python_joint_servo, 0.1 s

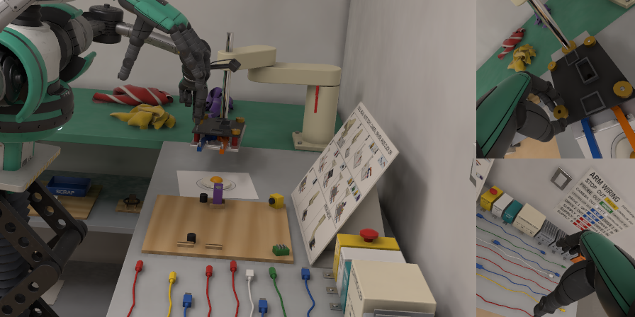R joints 12 99 35 94 98 -95 9, 393 -472 456, 0 0 -100, 100 0 0, 96, tips 15 -12 123, 21 106 124, 4 106 125, -13 107 122, -28 104 102. L joints 114 85 -113 125 -118 111 -50, 361 429 150, 0 0 -100, 9 -100 0, 17, tips 15 -30 124, 24 -62 125, 7 -61 125, -10 -43 56, -22 -42 51. Torso joints 292. Base. Camera 566 -1638 713, -4 95 -31, 99 7 8
right.servo_j([0.218, 1.721, 0.613, 1.636, 1.709, -1.660, 0.152])
right.gripper.move(0.096)
right.move_thumb(0.015, -0.012, 0.123)
right.move_index(0.021, 0.106, 0.124)
right.move_middle(0.004, 0.106, 0.125)
right.move_ring(-0.013, 0.107, 0.122)
right.move_little(-0.028, 0.104, 0.102)
left.servo_j([1.987, 1.490, -1.977, 2.185, -2.066, 1.941, -0.867])
left.gripper.move(0.017)
left.move_thumb(0.015, -0.030, 0.124)
left.move_index(0.024, -0.062, 0.125)
left.move_middle(0.007, -0.061, 0.125)
left.move_ring(-0.010, -0.043, 0.056)
left.move_little(-0.022, -0.042, 0.051)
torso.move(0.292)
base.move(0.000, 0.000, 0.000)

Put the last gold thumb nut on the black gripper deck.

left.servo_j([1.983, 1.484, -1.980, 2.184, -2.065, 1.943, -0.857])
left.gripper.move(0.002)
left.move_thumb(0.016, -0.038, 0.122)
left.move_index(0.023, -0.056, 0.124)
left.move_middle(0.007, -0.058, 0.124)
left.move_ring(-0.010, -0.042, 0.056)
left.move_little(-0.021, -0.041, 0.051)
